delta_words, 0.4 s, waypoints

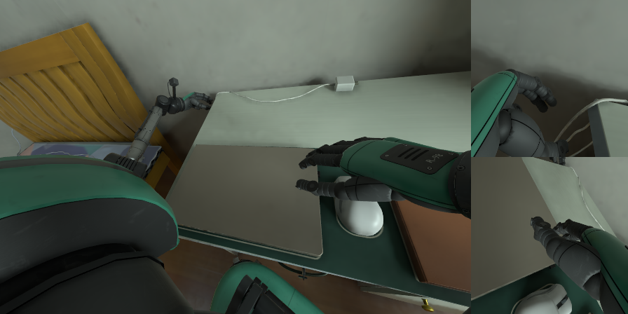R 116 266 106, -5 100 6, -43 -8 90, 24, tips 69 87 86, 31 122 114, 6 131 120, -20 123 116, -44 104 100. L -215 394 667, 78 62 11, 15 -1 -99, 45, tips 15 -17 125, 24 -76 125, 6 -77 125, -10 -40 66, -21 -39 60. Base. Head 39 35. Camera 1106, -17 76 62, 98 22 0

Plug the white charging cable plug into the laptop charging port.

R right 0 close 1t500500500i500500501m500500500r500500500l500500500 L right 34 down 25 away 3 open 1t500499499i500501500m500500500r500501499l500500499 B500500500
